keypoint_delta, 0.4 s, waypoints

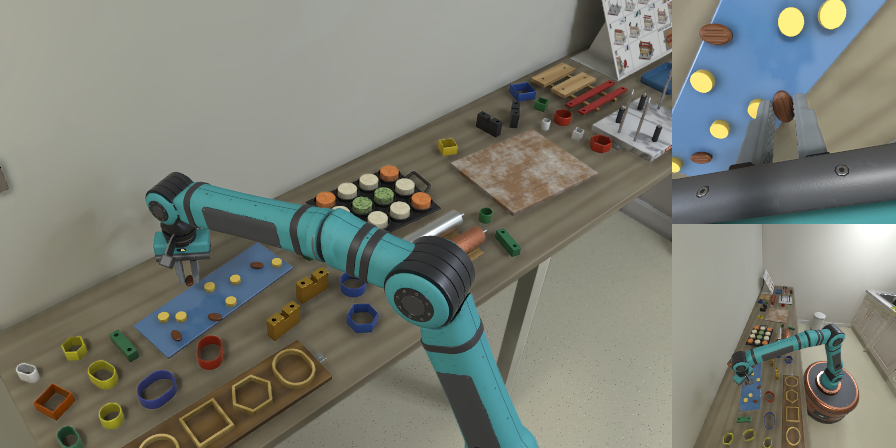R -316 1109 1053, 0 100 0, -100 0 -9, 18. Camera 1181, 0 67 74, 100 0 0

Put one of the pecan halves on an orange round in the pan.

R610484623496499485508499513
